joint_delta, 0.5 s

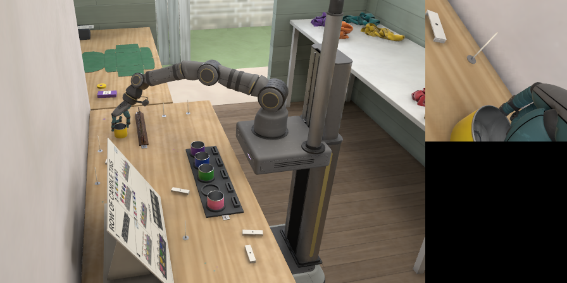R joints 31 70 7 40 27 46 -61, 649 -231 41, 0 0 -100, 97 26 0, 30, tips 12 14 104, 13 78 107, 5 36 58. Torso joints 588. Base. Camera 619 1413 971, -19 -83 -53, -98 21 1

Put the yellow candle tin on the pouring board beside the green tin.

R513312537710504505448484t501511498i501493500m500500496 B500500500
